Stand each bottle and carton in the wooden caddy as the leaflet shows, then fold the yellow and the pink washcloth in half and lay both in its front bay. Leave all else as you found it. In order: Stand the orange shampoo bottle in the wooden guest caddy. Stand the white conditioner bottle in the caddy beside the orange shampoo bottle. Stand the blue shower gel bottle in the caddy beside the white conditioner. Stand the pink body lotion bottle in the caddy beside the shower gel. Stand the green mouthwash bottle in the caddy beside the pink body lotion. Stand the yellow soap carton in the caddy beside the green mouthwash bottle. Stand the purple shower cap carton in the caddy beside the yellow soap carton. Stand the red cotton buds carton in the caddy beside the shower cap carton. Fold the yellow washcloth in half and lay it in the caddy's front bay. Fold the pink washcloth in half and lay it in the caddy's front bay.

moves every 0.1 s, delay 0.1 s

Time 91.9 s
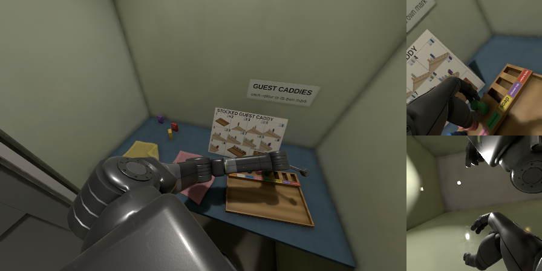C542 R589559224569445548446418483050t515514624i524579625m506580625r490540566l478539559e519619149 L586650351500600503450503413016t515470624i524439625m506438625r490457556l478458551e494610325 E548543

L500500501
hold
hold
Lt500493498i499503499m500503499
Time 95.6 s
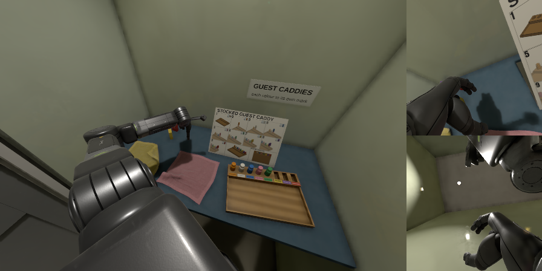C542 R589559224569445548446418483050t515514624i524579625m506580625r490540566l478539559e519619149 L474635408500600501509501400074t515498625i524409626m506409625r490460566l479461560e415580333 E548543

L450497537500491501500
L450498537500491501500
L451500536500491500500
L453503534501491500500
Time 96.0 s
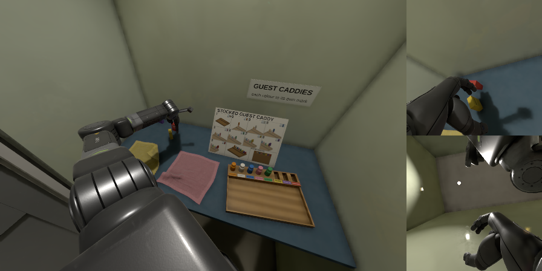C542 R589559224569445548446418483050t515514624i524579625m506580625r490540566l478539559e519619149 L455635422500600500521500402074t515498625i524409626m506409625r490460566l479461560e414576334 E548543

L466513525501494500500
L482522514501496501500
L495520505
L501509501
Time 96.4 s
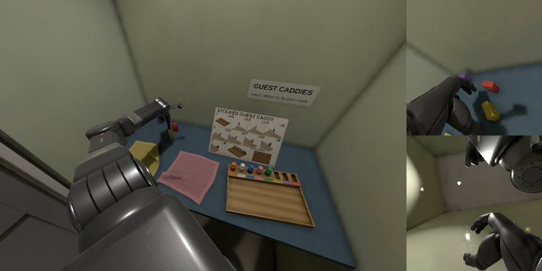C542 R589559223569445548446418483050t515514624i524579625m506580625r490540566l478539559e520619149 L440640432500600500530500405074t515498625i524409626m506409625r490460566l479461560e419581336 E548543

L502501500500500500500
hold
hold
hold
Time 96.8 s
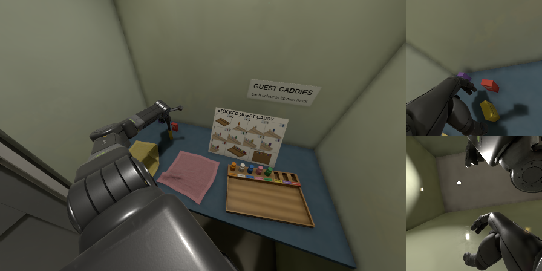C542 R589559223569445548446418483050t515514624i524579625m506580625r490540566l478539559e519619149 L440642432500600500530500405074t515498625i524409626m506409625r490460566l479461560e419581336 E548543

L501508499t500497500i500504500m500505500
L502518499
L502525499i500504500m500505500
L502525500t500497500i500505500m500505500
